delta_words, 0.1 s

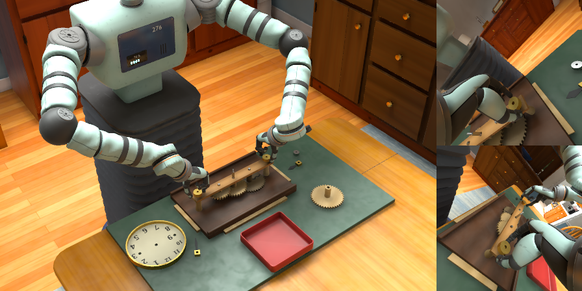R -97 1161 1204, -1 100 -2, 85 2 53, 19, tips 13 18 104, 13 61 106, 5 37 62. L 111 1160 1356, -1 100 0, 68 0 -74, 19, tips 12 -18 105, 13 -62 105, 5 -37 62. Base. Camera 1264, -2 63 77, 100 3 0

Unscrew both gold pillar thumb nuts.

R up 1 away 3 tipaway 1 cw 14 tipright 1t500500500i500500500m500500500 L right 1 cw 14 tipright 1 open 1t500500500i500500500m500500500 B500500500
